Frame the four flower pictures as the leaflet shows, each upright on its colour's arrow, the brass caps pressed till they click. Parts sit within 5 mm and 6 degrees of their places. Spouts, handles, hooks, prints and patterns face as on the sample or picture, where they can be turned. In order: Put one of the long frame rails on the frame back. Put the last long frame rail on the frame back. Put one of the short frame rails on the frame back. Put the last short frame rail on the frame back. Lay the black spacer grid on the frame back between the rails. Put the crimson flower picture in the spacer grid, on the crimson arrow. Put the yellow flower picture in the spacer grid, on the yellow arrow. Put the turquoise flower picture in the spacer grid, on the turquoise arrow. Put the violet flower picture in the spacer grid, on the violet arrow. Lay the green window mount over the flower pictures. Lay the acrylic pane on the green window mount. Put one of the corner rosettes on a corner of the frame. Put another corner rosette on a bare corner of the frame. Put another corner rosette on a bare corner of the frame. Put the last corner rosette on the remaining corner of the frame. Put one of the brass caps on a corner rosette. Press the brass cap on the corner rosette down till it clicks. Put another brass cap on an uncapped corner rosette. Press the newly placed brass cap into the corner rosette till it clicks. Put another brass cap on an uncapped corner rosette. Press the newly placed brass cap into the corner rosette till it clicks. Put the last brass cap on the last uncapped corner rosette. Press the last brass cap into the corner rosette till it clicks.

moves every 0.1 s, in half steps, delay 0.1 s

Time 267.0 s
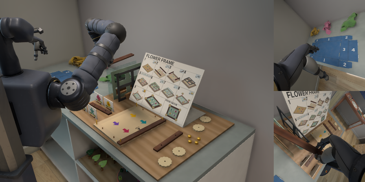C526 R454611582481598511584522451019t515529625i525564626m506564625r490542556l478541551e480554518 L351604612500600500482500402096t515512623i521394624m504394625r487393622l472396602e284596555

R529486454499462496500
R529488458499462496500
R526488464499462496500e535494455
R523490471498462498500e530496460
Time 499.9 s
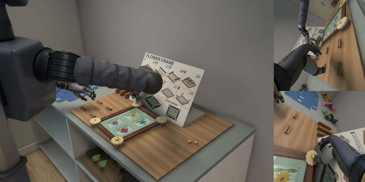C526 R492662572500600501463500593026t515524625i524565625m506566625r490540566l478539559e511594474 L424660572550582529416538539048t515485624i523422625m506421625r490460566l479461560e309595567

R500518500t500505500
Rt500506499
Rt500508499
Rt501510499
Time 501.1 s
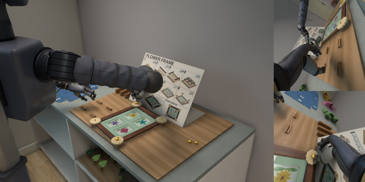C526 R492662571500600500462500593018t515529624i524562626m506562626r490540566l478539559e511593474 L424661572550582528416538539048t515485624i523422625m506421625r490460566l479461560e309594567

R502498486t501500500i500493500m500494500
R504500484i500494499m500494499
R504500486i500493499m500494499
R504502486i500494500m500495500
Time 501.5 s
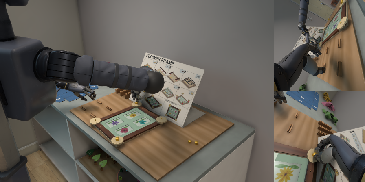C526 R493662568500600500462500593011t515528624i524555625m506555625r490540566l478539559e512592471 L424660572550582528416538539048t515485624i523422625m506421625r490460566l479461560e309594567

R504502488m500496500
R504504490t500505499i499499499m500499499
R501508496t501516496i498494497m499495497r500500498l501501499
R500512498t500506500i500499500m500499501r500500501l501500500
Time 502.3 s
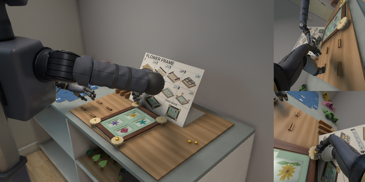C526 R493664567500600501463499593000t515537625i524552625m506548624r490540566l479539560e512593469 L424660572550582529416538539048t515485624i523422625m506421625r490460566l479461560e309594567

R499522496r500500498
R499522496r500500498l500500498
Rr500501498
R499522494
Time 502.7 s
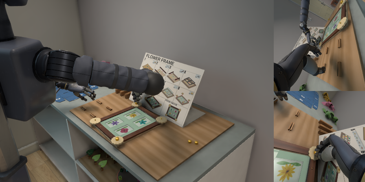C526 R493664567500600501463499593000t515537624i524550625m506546623r490541564l479539558e512593470 L424660572550582529416538539048t515485624i523422625m506421625r490460566l479461560e309594567

hold
Ri499498499m500502501r500500499
R499516496l500500499
R499508496t501505498
R498504498t500502500i500499500m500500501
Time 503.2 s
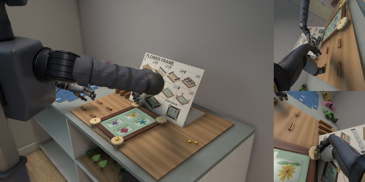C526 R493664567500600501463499593000t515537624i524551625m506547623r490541563l478539557e512593469 L424660572550582528416538539048t515485624i523422625m506421625r490460566l479461560e309594567

R498502500t500499500i500499500m500499500r500500501l500500501
R498502500498500500500t500497500i500501500m500501500
R498504498t500496500i500504500m500503500
R500508498t500495500i500505500m500505500
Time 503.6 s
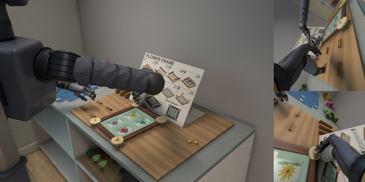C526 R493664567500600500463500593000t515534624i524552625m506547623r490541564l478539558e512593470 L424660572550582528416538539048t515485624i523422625m506421625r490460566l479461560e309594567

R500512498t500492500i501513501m500514501r500500501
R500514500t500496500i500515500m501518502l501500501
R500514500t500499500i500512499m501522504r500500502
Ri499503499l500500501
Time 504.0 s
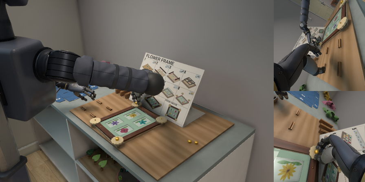C526 R493666567500600500463500593024t515529624i524568625m506567624r490541565l479539559e512594470 L424660572550582528416538539048t515485624i523422625m506421625r490460566l479461560e309594567

Ri500498500m500502501l500500501
R500502500t500506500
Ri500497500m500496500
Ri500497500m500496500
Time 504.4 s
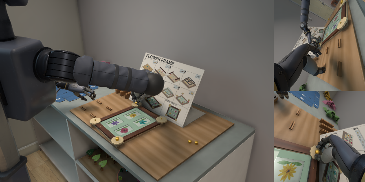C526 R493666567500600499463501593019t515531625i524565625m506567625r490541566l479539559e512594470 L424660572550582528416538539048t515485624i523422625m506421625r490460566l479461560e309594567

Rt501500500i500497501m500496501
Ri500497501m500496501
Ri500495500m500495500
Ri500494500m500494500
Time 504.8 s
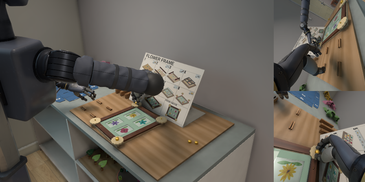C526 R493666567500600500463500593014t515531625i524559626m506560626r490541566l479539559e512594470 L424660572550582528416538539048t515485624i523422625m506421625r490460566l479461560e309594567

Rt500501500i500494500m500494500
Ri500494500m500494500
Ri500499499m500494499
Rt500505499i499497499m500499499
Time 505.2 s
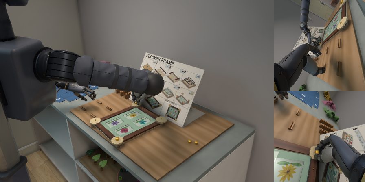C526 R493666567500600500463500593010t515530625i524557626m506554626r490541566l479539559e512594470 L424660572550582528416538539048t515485624i523422625m506421625r490460566l479461560e309594567

Rt501510497i499495498m500498498r500500499l500500499
Rt501512497i499493498m500497498r500500497l501500497
hold
Rt501510497i498494498r500500497l501501497
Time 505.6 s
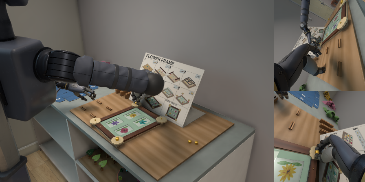C526 R493666567500600500463500593008t515532625i525556626m507555625r490541563l479539557e512594470 L424660572550582528416538539048t515485624i523422625m506421625r490460566l479461560e309594567

R500502498r500500497
R500500498r500500497l500500498
R500498498r500500497l500500498
hold
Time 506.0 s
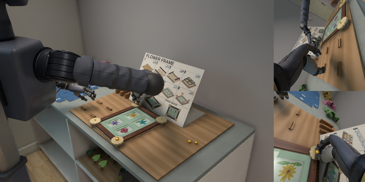C526 R493666567500600500463500593008t515532624i524556626m507555625r490540559l479540554e512594470 L424661572550582528416538539048t515485624i523422625m506421625r490460566l479461560e309594567

R500498500t502507498i499495498r500501497l500501498
Rr499501498
Rr499501499
Rm499497499
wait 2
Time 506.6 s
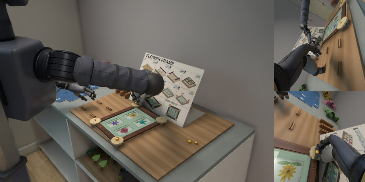C526 R493666567500600499463501593009t515531624i524556626m506555625r490542558l478541552e512594470 L424660572550582528416538539048t515485624i523422625m506421625r490460566l479461560e309594567

R500496500
hold
Rt501508498r500501501l500500501
Rt501509498i498494498m500497498r500501500
Rt501510497i498493498r500501499l500501500
Rt501509498i499494498l500501499
Rt501504499i500498499m500499500r500500499
Rt500499500i500501500m500501501r500499501l500499501
Rt500498500i500502500m500502500l500499501
Rt500497500i500503500m500503500r500500501
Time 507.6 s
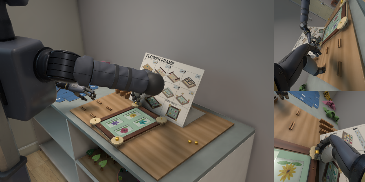C526 R493665567500600500463500593012t515530625i525558626m506555626r490542558l478541553e512594470 L424660572550582528416538539048t515485624i523422625m506421625r490460566l479461560e309594567

Rt500496500i500504500m500504500
Rt500494500i500509500m500511500r500500502l501499502
Rt500498500i499508500r500500503l501499504
Rr500500504l500500503
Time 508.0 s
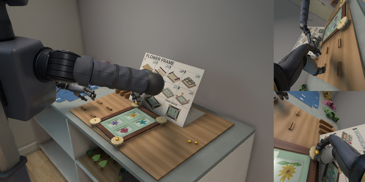C526 R493665567500600500463500593024t515525625i524565626m506564625r490542560l478540554e512594470 L424661572550582528416538539048t515485624i523422625m506421625r490460566l479461560e309594567

Ri500501500l500500503
Rt500501500r500500502
R500488500r500500502
R500474498l501500501
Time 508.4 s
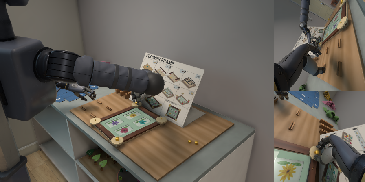C526 R493664567500600499463501593026t515526625i524567626m506567625r490542564l478540558e512593470 L424661572550582528416538539048t515485624i523422625m506421625r490460566l479461560e309594567

R509460479500502500500r500499501
R521454453r500499501l501500501
R543468430500504500500
R561490416500508500500r500499501l500499501
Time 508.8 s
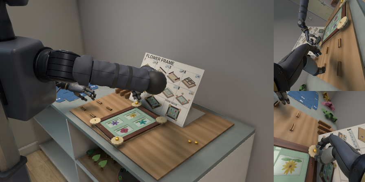C526 R496657560500600500464500593026t515526625i524567626m506567625r490541565l479540559e516588460 L424661572550582528416538539048t515485624i523422625m506421625r490460566l479461560e309594567

R570508412500512502500
R572510414500514502500
R572512414500514500500
R572512414500512500500
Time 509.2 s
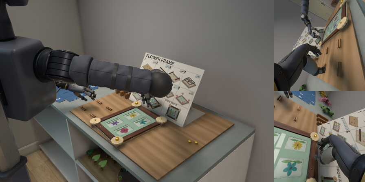C526 R511658542500600500472500596026t515526625i524567626m506567625r490540566l478539560e517582443 L424660572550582528416538539048t515485624i523422625m506421625r490460566l479461560e309594567

R572512414500512500500
R574512414500512500500
R574512414498512500500
R572510414498512500500
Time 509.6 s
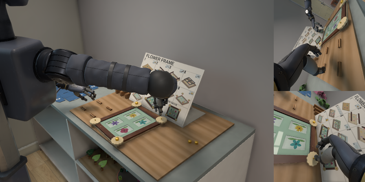C526 R527661523500600500481500598026t515526625i524567626m506567625r490540566l478539560e516575431 L424660572550582528416538539048t515485624i523422625m506421625r490460566l479461560e309594567

R572510414500514500500
R572512414500514500500
R572512414500512500500
R572512414500512500500
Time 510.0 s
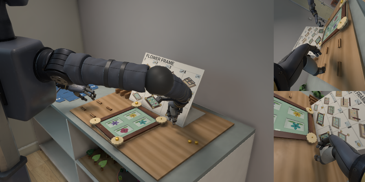C526 R544663502500600500492500600026t515526625i524567626m506567625r490540566l478539560e515569424 L424660572550582528416538539048t515485624i523422625m506421625r490460566l479461560e309594567

R572512414500512500500
R570512416500514500500
R558510428500514500500
R540508448498514500500
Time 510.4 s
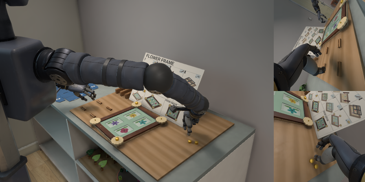C526 R558666485499600500502500600026t515526625i524567626m506567625r490540566l478539560e514568422 L424660572550582528416538539048t515485624i523422625m506421625r490460566l479461560e309594567

R526508465498512500500
R513504482
hold
hold
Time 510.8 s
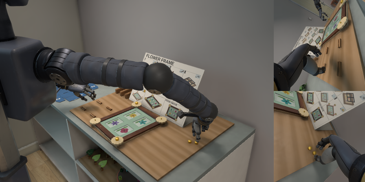C526 R562667480499600499507501600026t515526625i524567626m506567625r490540566l478539560e514567422 L424660572550582528416538539048t515485624i523422625m506421625r490460566l479461560e309594567

R496500501500494500500
R491500503500488500500
R485504506500480500500
R479506507500472500500
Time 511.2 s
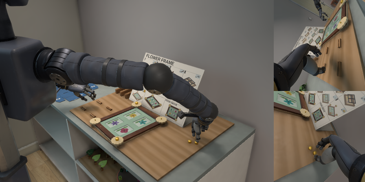C526 R561667480500600499501501600026t515526625i524567626m506567625r490540566l478539560e514568423 L424660572550582528416538539048t515485624i523422625m506421625r490460566l479461560e309594567

R477506507500466500500
R479506505500466500500
R481512505500474500500
R488516502500484500500
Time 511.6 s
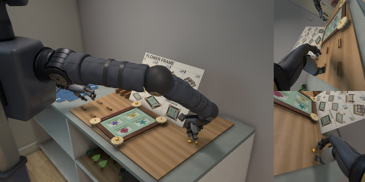C526 R556668482500600499478501598026t515526625i524567626m506567625r490540566l478539560e515571425 L424660572550582528416538539048t515485624i523422625m506421625r490460566l479461560e309594567

R494518501500492500500
R498520500
R500516500
R500510500
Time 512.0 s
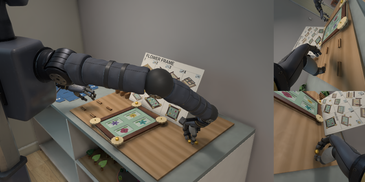C526 R555673482500600499473501596026t515526625i524567626m506567625r490540566l478539560e515574426 L424660572550582528416538539048t515485624i523422625m506421625r490460566l479461560e309594567

hold
hold
Rt500505500i499494500m500496500
Rt500506500i499493500m500495500
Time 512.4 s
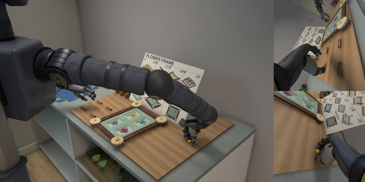C526 R555673482500600500473500596021t515529625i524565626m506565625r490540566l478539560e515575426 L424660572550582528416538539048t515485624i523422625m506421625r490460566l479461560e309594567

Rt500506500i500492499m500495500
Rt500505500i500492499m500495500
Rt500505500i500493500m500495500
Rt500500499i500499500m500495500
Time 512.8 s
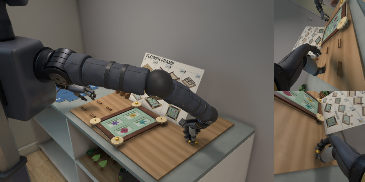C526 R555673482500600499473501596011t515533625i524558626m506560626r490540566l478539560e515575426 L424660572550582528416538539048t515485624i523422625m506421625r490460566l479461560e309594567

Rt500500499m500495500
Rt501507498i499495498m500499499
Rt501512497i499493498m500499498r500500497l501501498
Rt501510498i499495499
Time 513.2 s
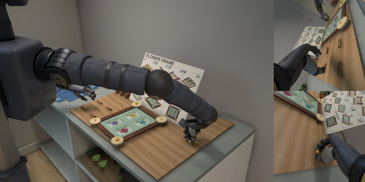C526 R555673482500600499473501596009t515534624i524557626m506558625r490540565l479539559e515575426 L424660572550582528416538539048t515485624i523422625m506421625r490460566l479461560e309594567

Rm500497499r500500497l501500497
R500492500i499494498r500500497l500500498
R497484504l500500498
R490474515r500500497l500500498
